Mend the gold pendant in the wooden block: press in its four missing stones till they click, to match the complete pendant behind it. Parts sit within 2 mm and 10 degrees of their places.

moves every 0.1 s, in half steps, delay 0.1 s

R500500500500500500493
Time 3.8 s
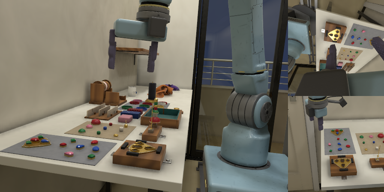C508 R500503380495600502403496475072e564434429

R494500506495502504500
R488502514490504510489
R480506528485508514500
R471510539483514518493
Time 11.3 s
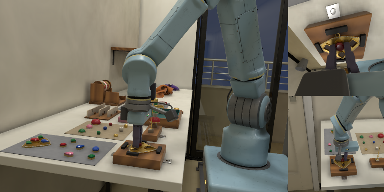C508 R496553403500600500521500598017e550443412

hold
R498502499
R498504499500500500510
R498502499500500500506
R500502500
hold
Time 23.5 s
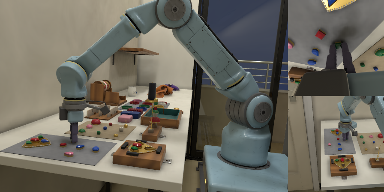C508 R448560425500600500457500590012e515462424

R502476501
R511466497500498500500
R525464493
R544464488500496500500
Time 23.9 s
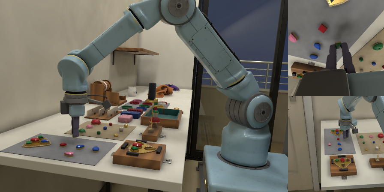C508 R450554424500600499456500590012e517459424

R560468484501496498500
R576472479501494498500
R586478475500494500500
R591484474500494500500
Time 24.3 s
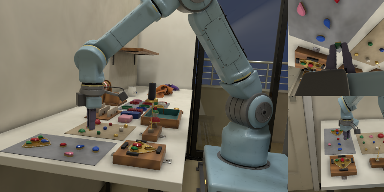C508 R465548421500600500453500588012e528450424

R591488474500494500500
R591492474500494500500
R590496475501494498500
R576502479501494498500
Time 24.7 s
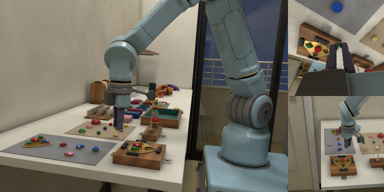C508 R485545415499600500449500586012e543441425

R566508480e540486498
R546510487500496500500e526492494
R530512492
R514508496
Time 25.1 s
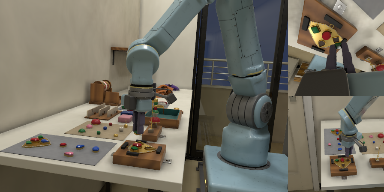C508 R498547411500600500446500584012e552438425

R504504498
hold
hold
R500512500500498500500
R500522500
